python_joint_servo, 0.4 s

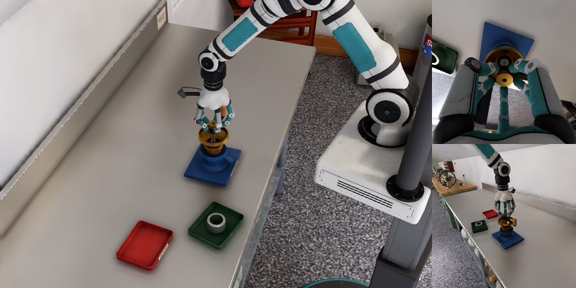R joints -7 35 105 0 40 119, 581 62 187, 0 0 -100, -37 -93 0, 40, tips 0 -29 146, 27 -9 146, 16 23 146, -17 22 146, -27 -8 146. Torso joints 893. Base. Camera -194 1241 1335, 41 -63 -66, -84 -55 0
arm.servo_j([-0.116, 0.616, 1.834, 0.000, 0.693, 2.072])
arm.gripper.move(0.040)
arm.move_thumb(0.000, -0.029, 0.146)
arm.move_index(0.027, -0.009, 0.146)
arm.move_middle(0.016, 0.023, 0.146)
arm.move_ring(-0.017, 0.022, 0.146)
arm.move_little(-0.027, -0.008, 0.146)
torso.move(0.893)
base.move(0.000, 0.000, 0.000)

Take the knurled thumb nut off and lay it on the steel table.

arm.servo_j([-0.116, 0.617, 1.832, -0.002, 0.695, 2.052])
arm.gripper.move(0.034)
arm.move_thumb(0.000, -0.025, 0.146)
arm.move_index(0.023, -0.008, 0.146)
arm.move_middle(0.013, 0.019, 0.146)
arm.move_ring(-0.015, 0.019, 0.146)
arm.move_little(-0.023, -0.007, 0.146)
